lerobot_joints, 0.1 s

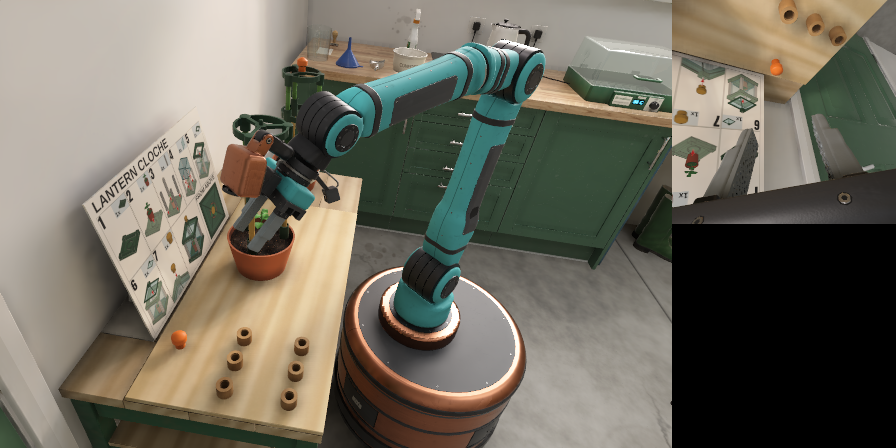R joints -50 -12 109 -8 44 12, 471 450 234, 47 41 -78, -66 75 0, 51. Camera 282 994 675, 7 -81 -58, -98 -15 10
{"j1.pos": -49.6, "j2.pos": -12.3, "j3.pos": 109.2, "j4.pos": -7.6, "j5.pos": 44.5, "j6.pos": 11.8, "grip.pos": 47}

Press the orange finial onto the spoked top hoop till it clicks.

{"j1.pos": -48.7, "j2.pos": -8.1, "j3.pos": 112.6, "j4.pos": -7.7, "j5.pos": 36.3, "j6.pos": 11.3, "grip.pos": 47}
